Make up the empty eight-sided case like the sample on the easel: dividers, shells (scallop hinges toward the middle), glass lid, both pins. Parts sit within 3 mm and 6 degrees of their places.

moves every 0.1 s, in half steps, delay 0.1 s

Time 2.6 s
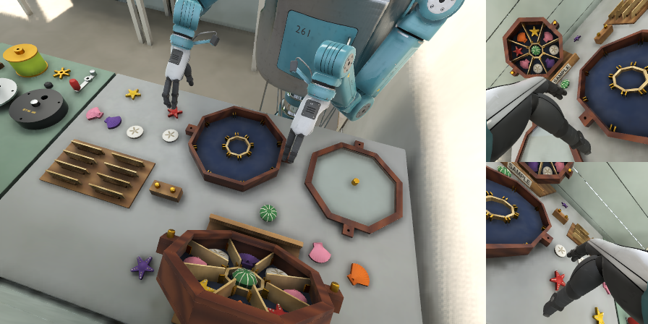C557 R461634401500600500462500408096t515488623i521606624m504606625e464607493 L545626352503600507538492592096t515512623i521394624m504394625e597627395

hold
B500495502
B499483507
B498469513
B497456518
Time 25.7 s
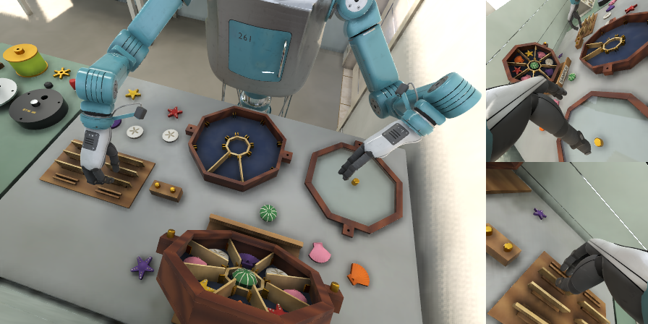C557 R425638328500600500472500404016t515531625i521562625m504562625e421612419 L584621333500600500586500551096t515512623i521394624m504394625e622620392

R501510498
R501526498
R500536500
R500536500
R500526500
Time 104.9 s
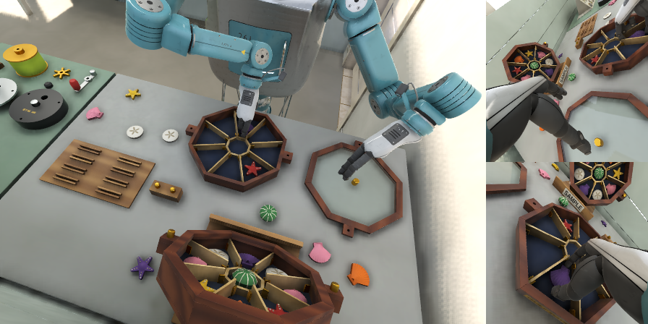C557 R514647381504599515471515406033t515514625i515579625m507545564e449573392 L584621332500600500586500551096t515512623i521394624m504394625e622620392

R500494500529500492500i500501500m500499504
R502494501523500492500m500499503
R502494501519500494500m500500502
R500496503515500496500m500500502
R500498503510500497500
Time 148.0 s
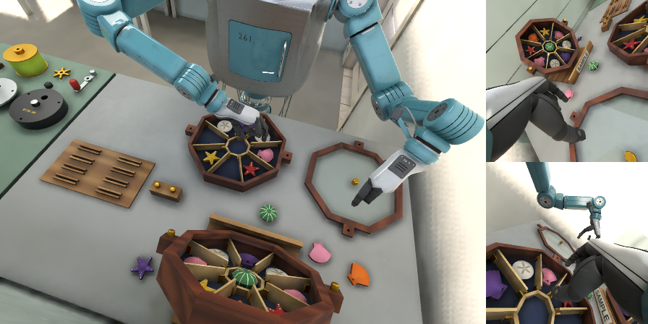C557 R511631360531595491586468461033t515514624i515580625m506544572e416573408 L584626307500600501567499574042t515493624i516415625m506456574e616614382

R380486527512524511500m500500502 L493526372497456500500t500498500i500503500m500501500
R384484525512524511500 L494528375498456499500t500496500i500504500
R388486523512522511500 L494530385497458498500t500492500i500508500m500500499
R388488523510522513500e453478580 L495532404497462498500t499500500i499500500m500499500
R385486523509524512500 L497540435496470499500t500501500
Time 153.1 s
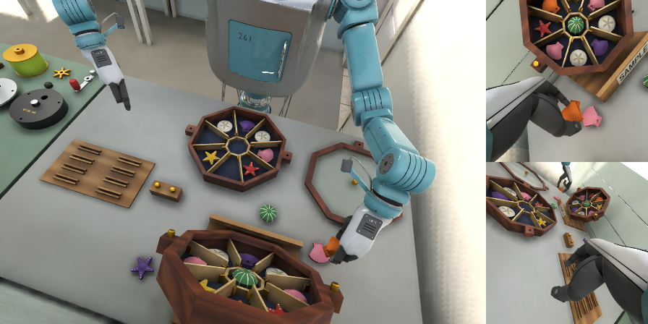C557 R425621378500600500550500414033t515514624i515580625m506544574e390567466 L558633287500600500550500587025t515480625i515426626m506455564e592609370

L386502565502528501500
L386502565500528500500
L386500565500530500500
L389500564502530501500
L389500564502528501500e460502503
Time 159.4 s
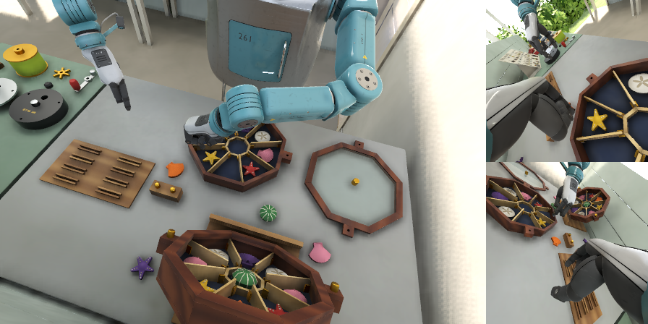C557 R425621378500600500551500414033t515514624i515580625m506544574e390567466 L488630348499600499592500461000t521456581i517450625m506456574e575590362

L606502529501564498500i500502500e560502497
L606500529501564498500e554502501
L597508528501562498500e545506504
L585520524501560498500
L564532518501554498500
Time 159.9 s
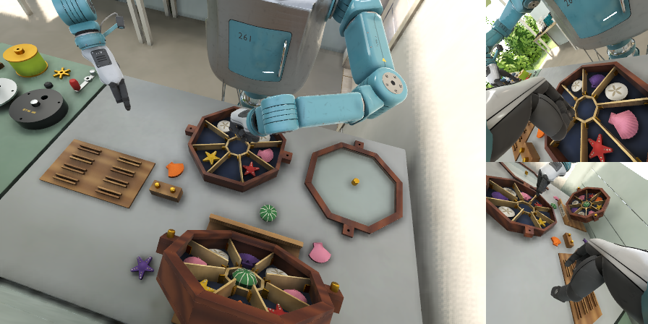C557 R425621378500600500550500414033t515514624i515580625m506544574e390567466 L514632356499600499557500418000t521456581i517453624m506456574e589591363

L540538510501542498500
L519532504501526498500
L506518502
hold
hold
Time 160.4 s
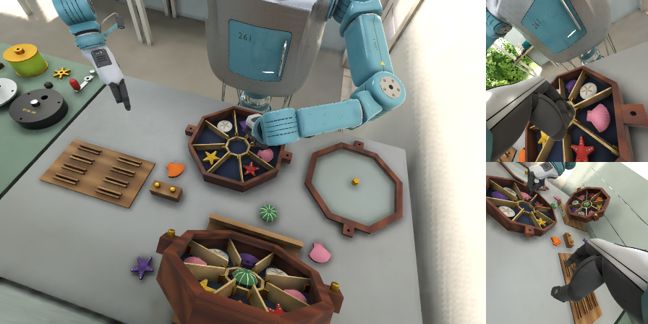C557 R425621378500600500550500414033t515514624i515580625m506544574e390567466 L519638357499600500538501408000t521456581i517453624m506456574e588594363

hold
L500516500
L502532501
L503536502
L502532501
L502528501
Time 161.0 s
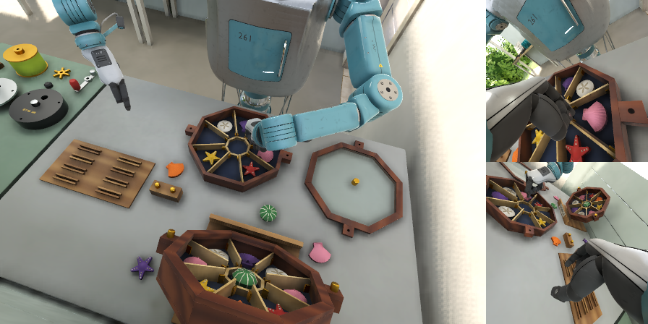C557 R425621378500600500550500414033t515514624i515580625m506544574e390567466 L520644357500600500538501408000t521456581i517453624m506456574e588597364

L500524500
L500514500
hold
hold
L501500498
L502500497
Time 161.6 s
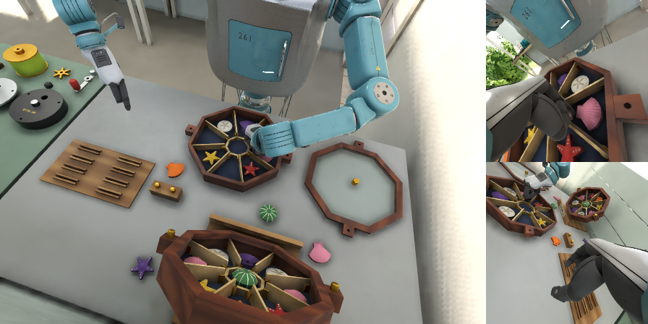C557 R425621378500600500550500414033t515514624i515580625m506544574e390567466 L520648357499600500538500408000t521456581i517453624m506456574e588598365

L505498496
L504498498
L499498502
L495494504
L496476502
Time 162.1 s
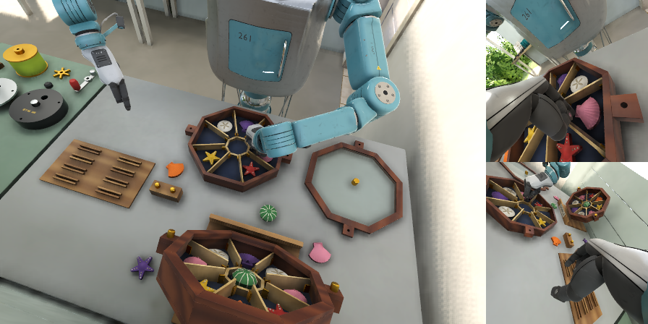C557 R425621378500600500550500414033t515514624i515580625m506544574e390567466 L520648357500600500538500408000t521456581i517453624m506456574e589598365

L499456502e503474490
L500454500
L500464500
L500478500
hold
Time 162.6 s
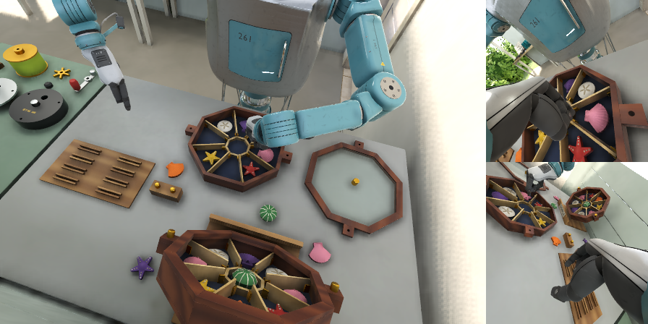C557 R425621378500600500551500414033t515514624i515580625m506544574e390567466 L520638357499600500538500408000t521456581i517453624m506456574e589593363

hold
hold
R514506485500496500500t500497500i500503500 L504484498500486500500
R530510470500492500500 L512468494500472500500
R550516450500486500500 L536466485500458500500
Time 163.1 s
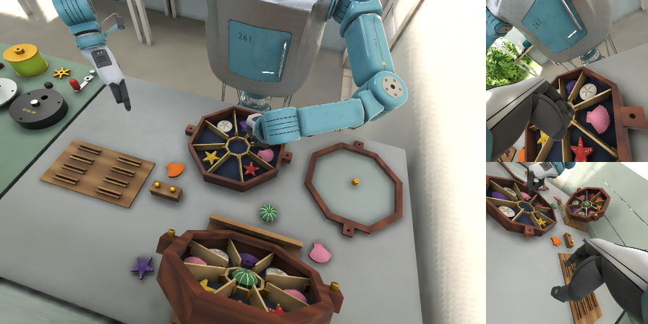C557 R427622376500600500552500415035t515512624i515581625m506544574e390566461 L520636357500600500544500410000t521456581i517453624m506456574e593592363

R562522434500482500500e516474402 L560474477500448500500
R572526424500478500500e527474388 L576480472500442500500
R577526421500478500500e535488386 L581484469500440500500
R579528419500478500500e543502390 L582486467500440500500
R579528419498478499500 L582484467502440501500
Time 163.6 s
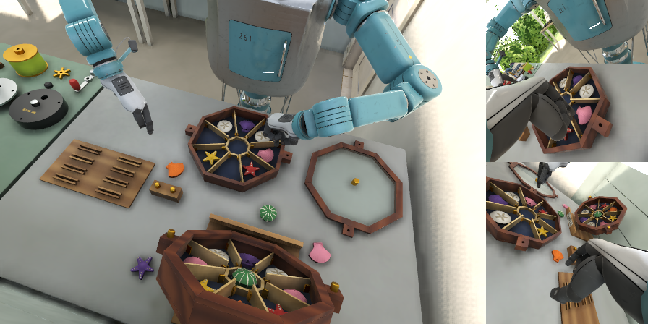C557 R445628358500600501566501425037t515511624i515582625m506544574e398562433 L538630351500600499582500442000t521456581i517453624m506456574e618589371

R573532423497478500500 L584484468502442501500
R565536434497480500500 L584486468500442500500
R545538454500484500500 L582484467501442498500
R524538475500490500500 L581484469501442498500
R507526490 L581484469500440500500
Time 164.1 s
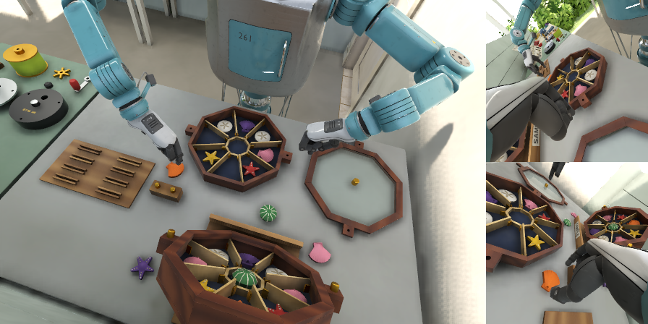C557 R461637341500600501579501438037t515511624i515582625m506544574e410570414 L560625342500600500600500493000t521456581i517453624m506456574e638584386

R501508498498498499500 L581486469500442500500
L577486471500446500500
L570486473500450500500
L553490480498464499500
L532494487498478499500
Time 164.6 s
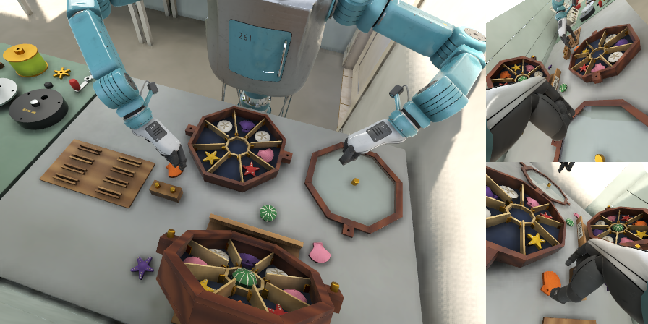C557 R462639341500600500579500439037t515511624i515582625m506544574e410571414 L580621334500600500591500542000t521456581i517453624m506456574e648578398

L519498492500486500500
L512498494500490500500
L507500498
R500500500
hold
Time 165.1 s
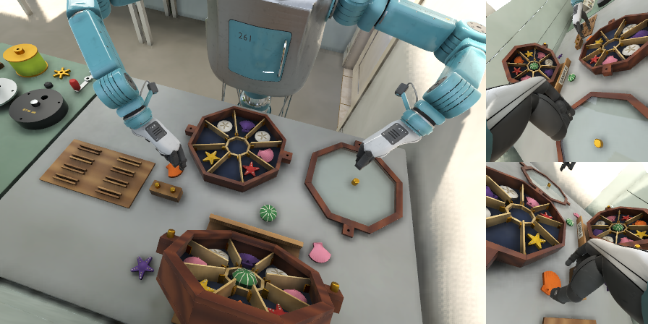C557 R462639341500600500579500439037t515511624i515582625m506544574e410571414 L584621333500600500586500550000t521456581i517453624m506456574e649577400

L500500500
hold
R500510500
R499528502500502500500e502506497
R499540502
R499542502499502502500
R499538502
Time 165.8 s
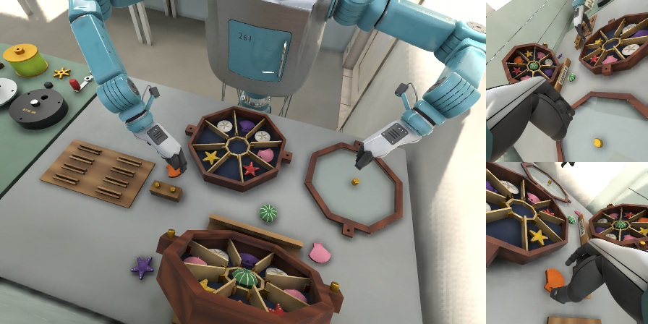C557 R461645341500600500579500438037t515511624i515582625m506544574e411574414 L584621333500600500587500550000t521456581i517453624m506456574e649577400

R499532502500502500500
R500522500
hold
hold
Ri500502500
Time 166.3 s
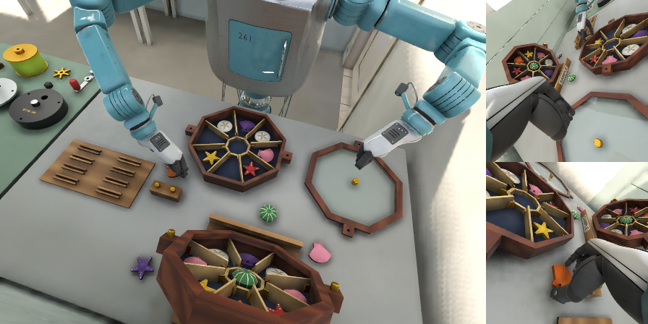C557 R461650341500600500578500438037t515511624i515582625m506544574e411576413 L584621333500600500587500550000t521456581i517453624m506456574e649577400

hold
Rt500504500i500498500
Rt500505500i500495500
R499506502503500500500t500505500
R497506500t500505500i500495500
Ri500495500
R499506502500500500500t500504500i500495500
R499506502498500499500t500504500i500495500
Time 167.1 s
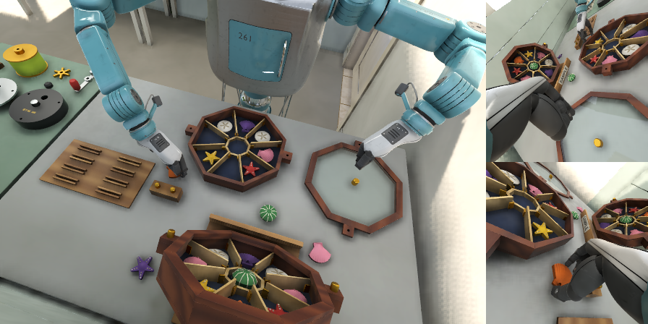C557 R461650341501600501578500438031t515515624i515578625m506544574e411577413 L584621333500600500587500550000t521456581i517453624m506456574e649577400

R499506502497500498500t500502500i500498500
R499506502497500498500t500506500i501495500m500500498
Ri501495499m500500497
Rt501508499i501494499m500500497
Rt500508499i500494499m500500497
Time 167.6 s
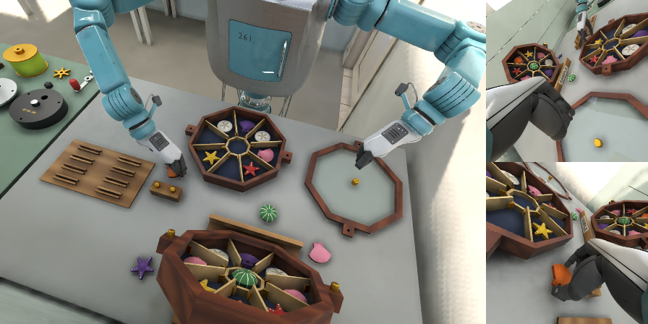C557 R461650341502600499578498437030t515515624i515576625m506544572e411577414 L584621333500600500587500550000t521456581i517453624m506456574e649577400

R499502502498502499500m500500497
R499480502498514499500m500500497
R502454501501528498500m500500497e494442505
R510434500501540498500
R520432500500546500500t501508499m500500497
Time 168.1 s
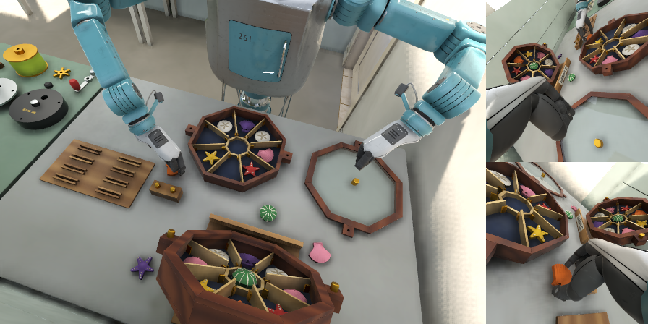C557 R461644341502600499569498427029t515516624i515576625m506544567e410567415 L584621333500600500587500550000t521456581i517453624m506456574e649578400

R533444502502546501500e526414492
R549466504504544501500e526458485
R559484505503544500500e525496476
R572490501501546498500
R592494501500554500500
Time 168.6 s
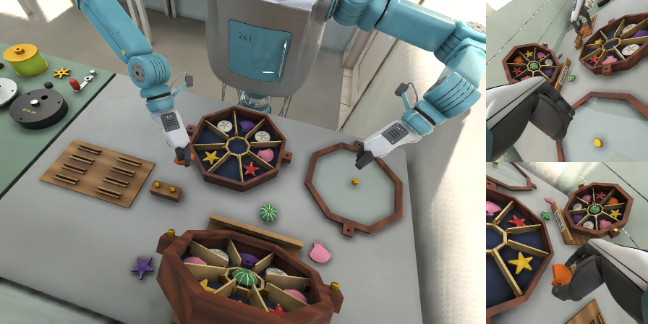C557 R473634342501600500534499406029t515516624i515576625m506544565e417556410 L584621333500600500587500550000t521456581i517453624m506456574e649578400

R609498502502562501500
R612506504502564501500e612506431
R596514505500560500500
R565526504500546500500
R533532502500532500500
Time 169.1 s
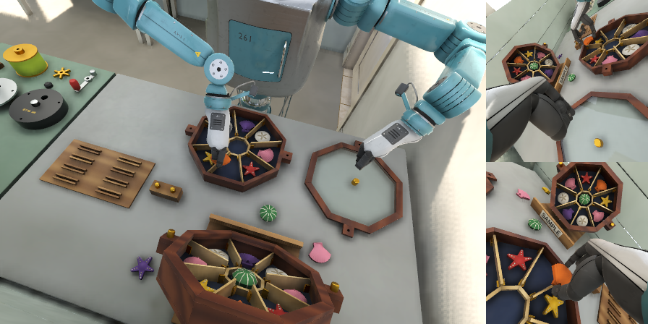C557 R499635343500600500483500401029t515516624i515576625m506544565e443560395 L584621333500600500587500550000t521456581i517453624m506456574e649577400

R512520501500516500500
hold
hold
hold
R500516497
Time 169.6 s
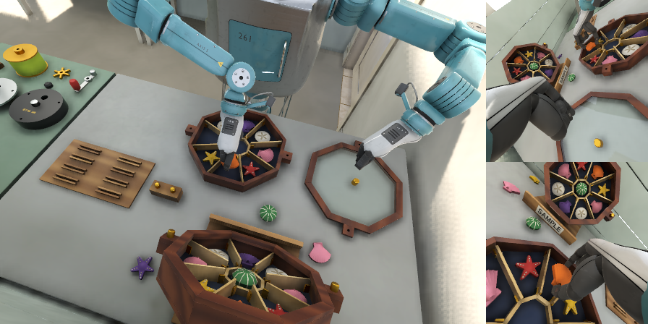C557 R502639343500600500473500404029t515516624i515576625m506544565e446562394 L584621333500600500587500550000t521456581i517453624m506456574e649577400

R499530494
R501534496
R501530498
R500528500
R500526500
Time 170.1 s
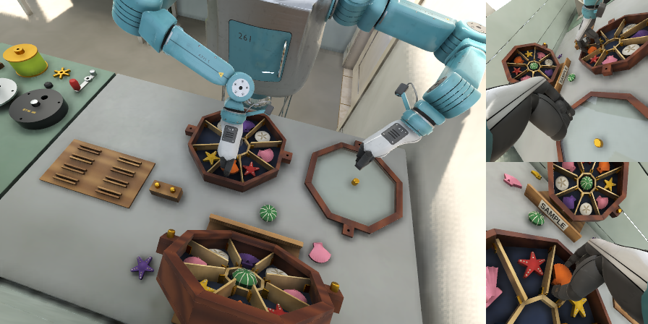C557 R502647342500600500473500404029t515516624i515576625m506544565e447567393 L584621333500600500587500550000t521456581i517453624m506456574e649577400

R500516500
hold
hold
Rm500501499
R499502502500500500500t500503500i501497500
R500502503496500502500t500499500i500501500m500499500
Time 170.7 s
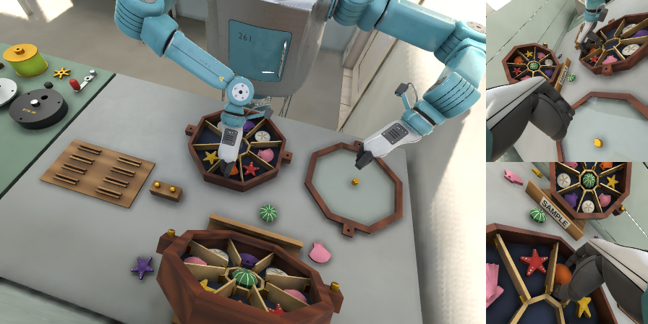C557 R502648342500600500473500404030t515516624i515576625m506545564e447569392 L584621333500600500587500550000t521456581i517453624m506456574e649577400

R500498503489500504500m500499501
R500496503481500506500t500498500i500502500e497514500
R500494503475502506500t500498500e494526501
R499494502474502508500
R498494499473500510500t500499500e503526500
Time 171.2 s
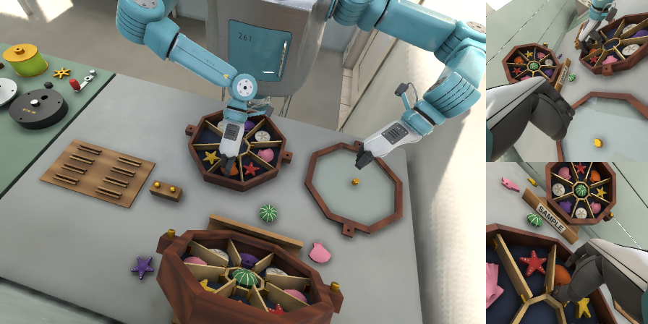C557 R502647342495598483473482405033t515513624i515579625m506544565e447572392 L584621333500600500587500550000t521456581i517453624m506456574e649577400

R500496497471500508500e500534500
R500496497475500506500e499540502
R498498496478500506500t501501500e498538503
R496500495484500505500t501502500
R498502496489500504500
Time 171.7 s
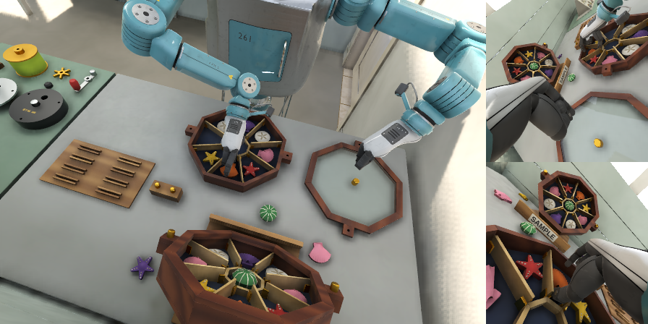C557 R501645341490593464475462411035t515512624i515579625m506544565e447580393 L584621333500600500587500550000t521456581i517453624m506456574e649577400

R498502496
Rt501502500
Rt501503500
hold
hold
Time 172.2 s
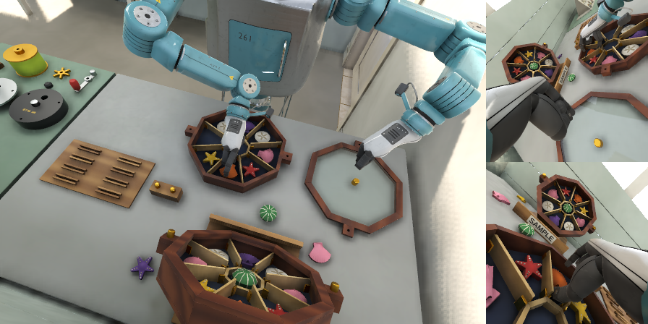C557 R501645341489592462475460412033t516513624i515579625m506544565e447580393 L584621333500600500587500550000t521456581i517453624m506456574e649577400

hold
hold
hold
hold
hold
hold
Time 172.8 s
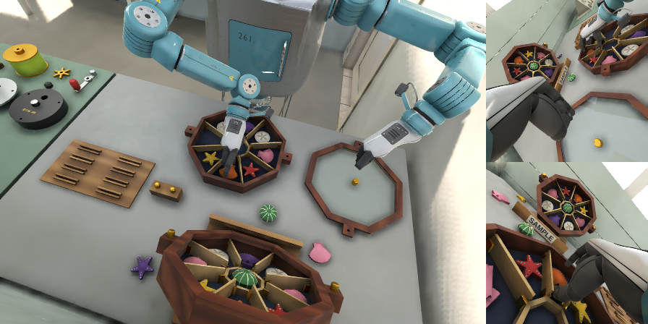C557 R501645341489592462475460412032t516514624i515579625m506544565e447580393 L584621333500600500587500550000t521456581i517453624m506456574e649577400

Rt499500500
Lt500499507i499489503
Rt500499500 Lt498510531i498471505
Lt495535543i496453501
Lt495553533i499456497
Rt500498501 Li500470495
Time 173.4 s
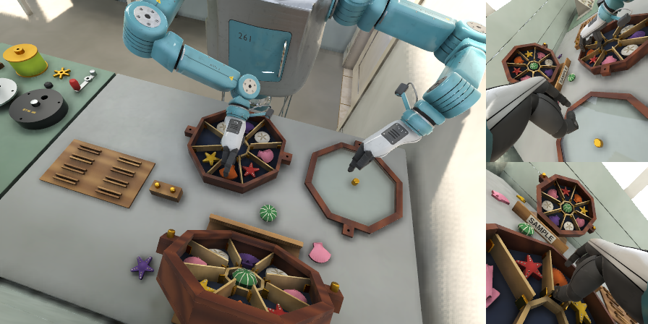C557 R501645341489592462475460412032t516514624i515579625m506544565e447580393 L584621333500600500587500550036t517485624i514411628m506456574e649577400

Lt498526499i501483496
Lt499511497
Rt499498500
R500502500 Lt500498501i500502501
R500482503 L492504487500492500500t500489501i500509501
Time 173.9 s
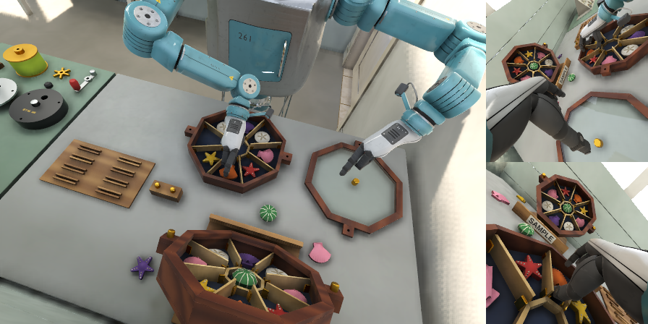C557 R501645341489592462475460412033t515514625i515579625m506544565e447580393 L584621333500600500586500551069t515510624i515397625m506456574e649577400

R501454508500498500500 L484508468500480500500t500483501i500511501
R477436518506488502500i500501500m500500503 L471514443500466500500i500512500e472512457
R441440528515476506500t500501500m500500506 L460520420500454500500t500489500i500512500e459518442
R410454540520470507500m500500506 L449524404500444500500t500497500i500504500e445524431
R393470549521468506500m500500505 L447526397500440500500t500497500i500501500e429526424
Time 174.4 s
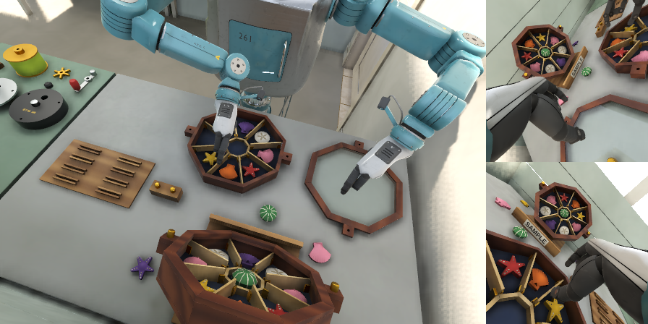C557 R491632347491594468489467406034t515513625i515580625m506543570e431567399 L576625316500600501565500576043t515492624i515414625m506456574e640582388

R385478553519468504500m500500503 L447526395498438499500t500497500i500504500e418524423
R383482552519468504500m500500502 L447526395498438499500t500495500m500500499
R383482552520468503500e396466632 L447530400498438499500t500500501i500501500
R383482552520468503500m500500501 L453532407498440499500t500499500i500502500m500500501
R385480553520468500500e423502645 L465536431497452498500i500501500m500500501
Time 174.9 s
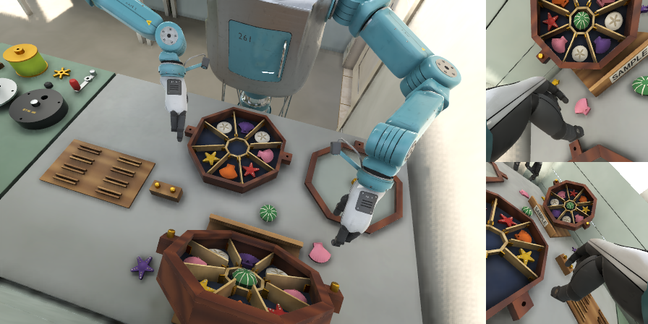C557 R460627361494598483519484403033t515513625i515580625m506543574e400557431 L563633290500600501516499599039t515490625i515416625m506456574e615587369

R386482552518468499500e443520642 L480540460496464499500i500501500e455510484
R388482549517468498500 L492532481497478500500e469512492
R394482548516470499500e477528603
R410482540513474500500e486536575
R433492532511478498500
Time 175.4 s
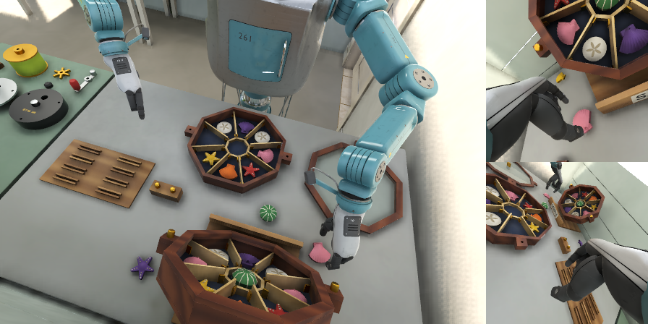C557 R432622374499600496544497410033t515513625i515580625m506543574e390564461 L560639284500600500498500600037t515489624i515417625m506456574e606589366

R457494518508486499500
R473496512506492499500
R487498508
R495500504502498501500
hold
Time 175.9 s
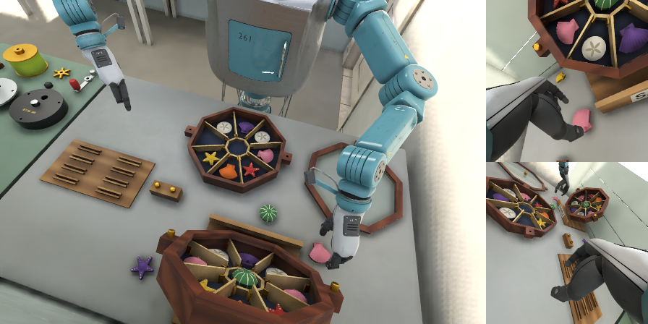C557 R426621378500600500550500414033t515513625i515580625m506543574e390566465 L560639284500600500499500600037t515489624i515417625m506456574e606590366

hold
L502520501
L502536501
L500544500
L501540498500498500500
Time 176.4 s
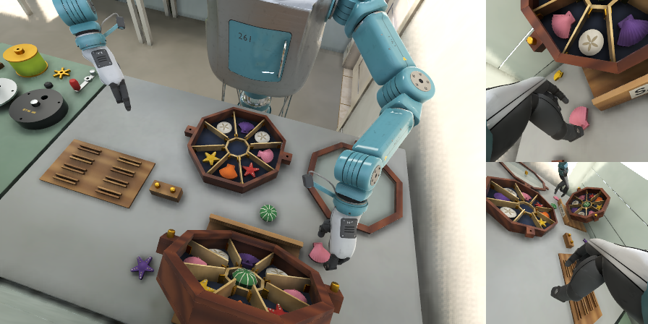C557 R426621378500600500551500414033t515513625i515580625m506543574e390566465 L560645284500600500499500600037t515489624i515417625m506456574e606592366

L503536500
L502528501
L500516500
hold
hold
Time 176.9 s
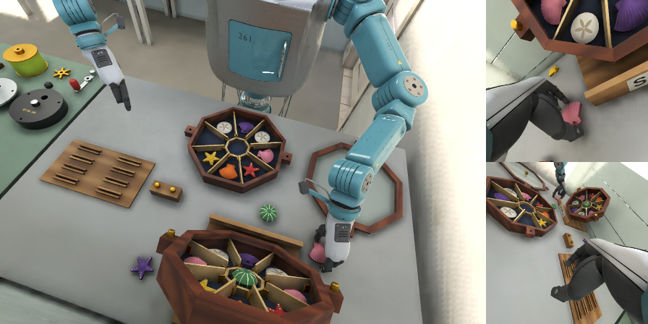C557 R426621378500600500551500414033t515513625i515580625m506543574e390566465 L560650284500600500498500600037t515489624i515418625m506456574e605595367

L500502500501500498500t500498500i500503500
Lt500496500i500505500
Lt500496500
Lt500496500i500505500
Lt500496500i500505500
Lt500496500i500505500
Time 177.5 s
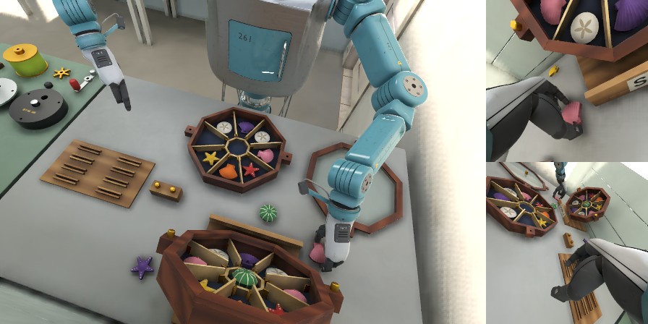C557 R426621378500600500551500414033t515513625i515580625m506543574e390566465 L560650284500600500498500600031t515485624i515421625m506456574e604595367

L499504502498500499500t500496500i500505500
L499504502496500499500t501498500i501504500m500500499
Lt501494499i501506499m500500497
L502504501497500500500
L502504501497500500500t501493499i500507499m500500497
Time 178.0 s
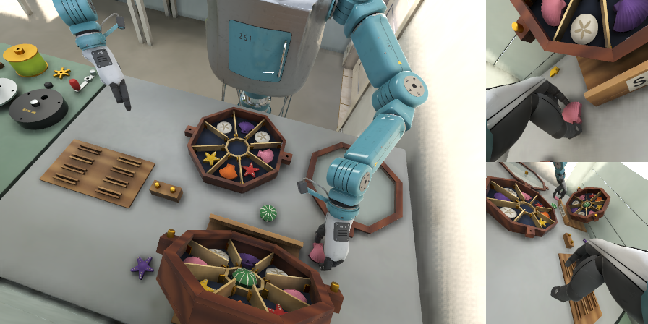C557 R426621378500600500551500414033t515513625i515580625m506543574e390566465 L560650284500600498498502600029t514484624i515423625m506456573e605595367

Lm500500497
Lm500500497
L500500500500502500500m500500497
L500478500500512500500
L499448502500524500500m500500497
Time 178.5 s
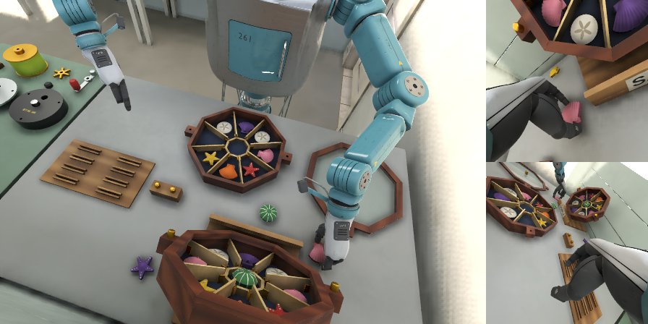C557 R426621378500600500551500414033t515513625i515580625m506543574e390566465 L560650285500600497499503600029t515484624i515423625m506456568e606595367

L488422513500538500500
L474416531500550500500e535460504
L449442557501554498500m500499498e531474508
L430472580501554498500e523492510
L420494593501552498500e515500506
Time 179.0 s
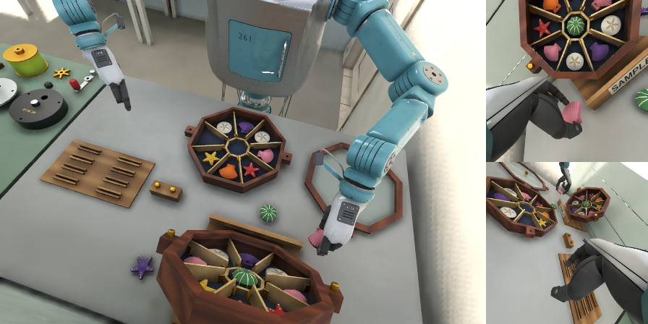C557 R426621378500600500551500414033t515513625i515580625m506543574e390566465 L552633293500600497538503592029t515484624i515423625m506456565e614588369

L420500593503550500500
L419502594503550500500
L418500596503550500500
L419500594503550500500
L419500591503550500500
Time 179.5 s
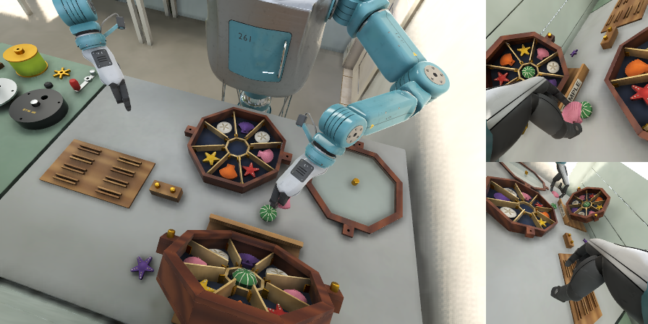C557 R426621378500600500551500414033t515513625i515580625m506543574e390566465 L531633318500600498575501566029t515484624i515423625m506455564e613590368

L417500593502550501500e467502488
L419500594500550500500
L420500593501550498500
L420500593503550500500
L420500593503550500500
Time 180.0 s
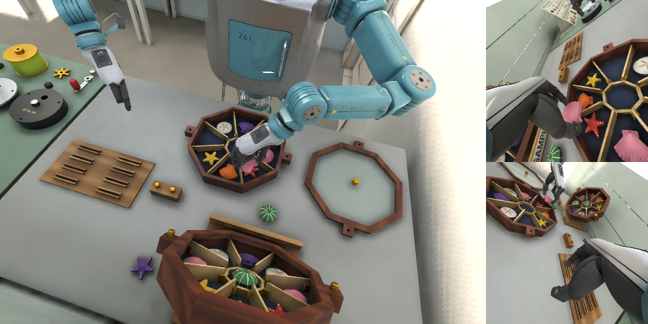C557 R426621378500600500551500414033t515513625i515580625m506543574e390566465 L507633345500600499598500521029t515484624i515423625m506455564e601591365

L420502593503550500500
L423504589502548501500
L429510581502546501500
L449524557500538500500e444510501
L473534532500526500500e468512503
